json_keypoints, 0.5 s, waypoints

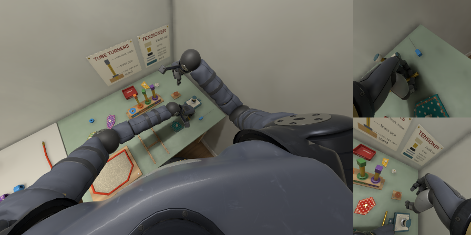R 540 -175 1013, 0 0 -100, 100 0 0, 20, tips 15 23 124, 15 71 126, 6 43 74, -10 40 66, -22 39 59. L 400 -203 797, 0 0 -100, -26 96 0, 0, tips 18 -36 105, 19 -56 107, 6 -43 70, -10 -40 62, -21 -39 56. Base. Camera 108 -21 1499, 41 -14 -90, -33 -94 0
{"right": {"points": [540.3, -175.2, 1132.6, 520.3, -175.3, 1012.6, 560.0, -175.4, 1012.6], "thumb": [15.4, 22.6, 124.3], "index": [15.5, 71.3, 125.8], "middle": [6.1, 43.4, 74.4], "ring": [-9.6, 39.9, 65.7], "little": [-21.5, 39.3, 59.1]}, "left": {"points": [400.1, -202.6, 916.7, 397.0, -193.2, 796.7, 402.2, -212.5, 796.7], "thumb": [17.8, -35.7, 105.2], "index": [19.0, -56.3, 107.3], "middle": [6.4, -43.4, 69.6], "ring": [-9.6, -40.2, 62.3], "little": [-21.0, -39.2, 55.9]}, "base": [0.0, 0.0, 0.000]}

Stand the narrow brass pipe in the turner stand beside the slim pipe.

{"right": {"points": [540.2, -175.1, 1132.7, 520.1, -175.3, 1012.8, 559.9, -175.4, 1012.7], "thumb": [15.6, 22.2, 124.3], "index": [15.4, 71.4, 125.7], "middle": [6.0, 43.7, 74.1], "ring": [-9.6, 39.8, 65.7], "little": [-21.4, 39.3, 58.9]}, "left": {"points": [400.5, -202.5, 961.0, 397.5, -193.1, 840.9, 402.7, -212.5, 841.0], "thumb": [18.0, -38.0, 104.1], "index": [19.3, -53.9, 106.3], "middle": [6.5, -44.4, 64.8], "ring": [-9.6, -41.1, 58.2], "little": [-21.2, -40.4, 52.9]}, "base": [0.0, 0.0, -0.001]}
